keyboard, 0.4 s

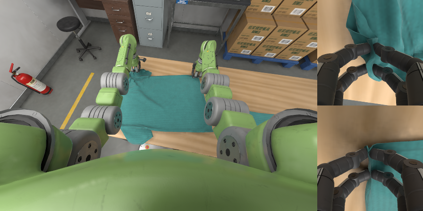R 300 698 578, -1 100 0, 3 0 -100, 0, tips 18 -9 144, 18 7 143, -18 8 143, -18 -6 143. L -175 662 607, 0 99 11, -15 11 -98, 0, tips 18 9 145, 18 -6 143, -18 -8 144, -18 8 144. Base. Head 0 66. Camera 1512, 0 91 40, 100 0 0

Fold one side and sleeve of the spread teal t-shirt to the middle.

L> a1 r6 w26 i6 q10 l2 ring 0 -1 0
